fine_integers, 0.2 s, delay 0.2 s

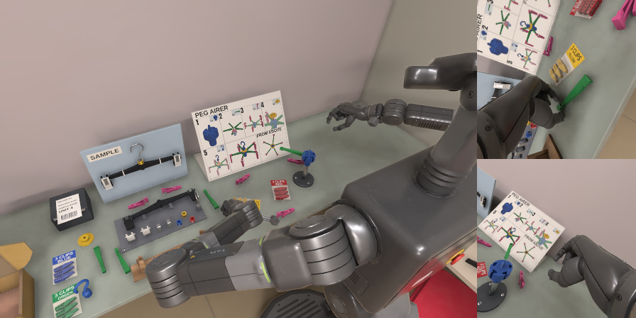R 483 -285 1044, 37 27 -89, 86 25 44, 11, tips 15 29 124, 15 66 125, 6 44 74, -10 40 66, -22 39 60. L 402 203 815, 16 31 -94, -90 44 0, 13, tips 15 -27 124, 15 -66 125, 6 -44 74, -10 -40 66, -22 -39 59. Base. Camera -151 476 1709, 64 -35 -68, -46 -89 1
48324,-28464,104356,17082,23630,6833,1073,1507,2882,12401,1534,6555,12533,640,4357,7412,-984,4045,6614,-2150,3893,5968,40200,20334,81492,-14932,23996,2639,1271,1490,-2720,12420,1542,-6615,12511,607,-4366,7434,-978,-4025,6601,-2160,-3904,5923,0,0,0

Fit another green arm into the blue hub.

48348,-28444,104337,17102,23648,6823,1075,1496,2876,12402,1513,6548,12566,634,4329,7396,-987,4052,6582,-2129,3944,5915,40222,20474,81240,-14936,23992,2652,482,1487,-3221,12419,1591,-6028,12530,601,-4369,7447,-981,-4033,6581,-2072,-3912,5838,-3,26,0
